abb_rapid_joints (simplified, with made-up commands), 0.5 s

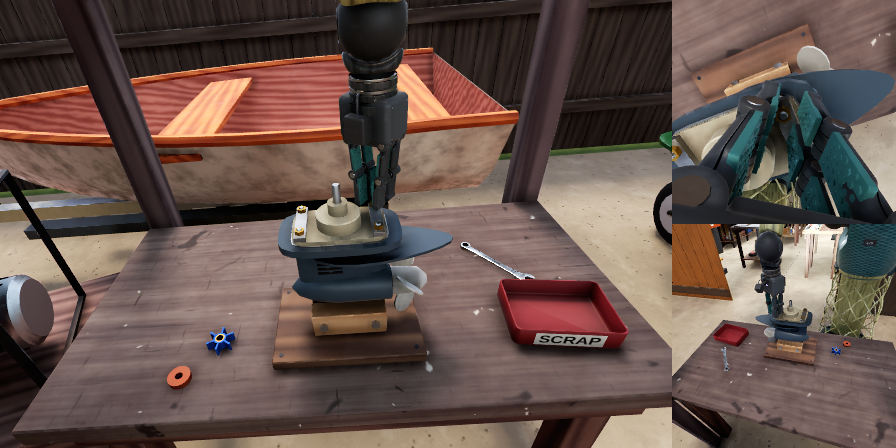R joints 137 9 2 104 -14 -33 33, 741 -269 265, 0 0 -100, -43 -90 0, 19. Torso joints 703. Base. Camera 236 -330 553, 80 20 -56, 20 -98 -7
MoveAbsJ [136.6,8.7,2.1,104.2,-14.2,-32.8,33.1], v10, fine, tool0;
g_MoveTo 18.7;
Set_torso [703.4];
Set_base [0.0,0.0,0.0];

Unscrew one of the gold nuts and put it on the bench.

MoveAbsJ [136.1,-2.1,-7.1,104.2,11.7,-32.5,75.1], v100, fine, tool0;
Set_base [-0.1,0.0,0.0];
